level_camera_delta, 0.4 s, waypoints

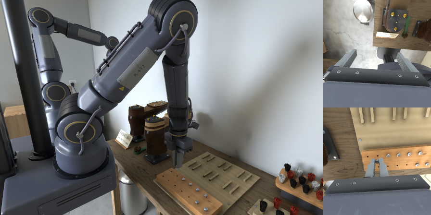R 62 395 591, 0 100 0, 62 0 -78, 10. L -270 133 977, 0 100 0, 63 0 -78, 110. Base. Camera 473, 0 27 96, 100 0 0

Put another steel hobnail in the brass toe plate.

R521396575500500500490 L500500500 B500500500
